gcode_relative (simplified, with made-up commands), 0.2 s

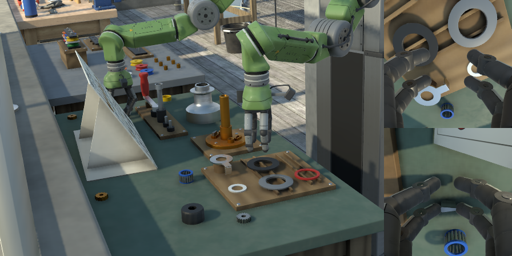R 550 -458 22, 0 0 -100, 97 -24 0, 14, tips 18 -16 147, 18 15 146, -18 17 147, -18 -17 147. L 581 251 111, 0 0 -100, 77 64 0, 42, tips 18 29 147, 18 -29 147, -18 -29 147, -18 29 147. Base. Camera 1571 1319 686, -56 -76 -34, -79 61 -7

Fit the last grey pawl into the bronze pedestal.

T1 G91 G1 X-0.2 Y-1.0 Z8.4 A0.0 B0.0 C0.0 S14.9
T1 M100 (middle) 0.0 -0.9 -0.6
T2 G91 G1 X0.0 Y0.0 Z0.0 A0.0 B0.0 C0.0 S42.6
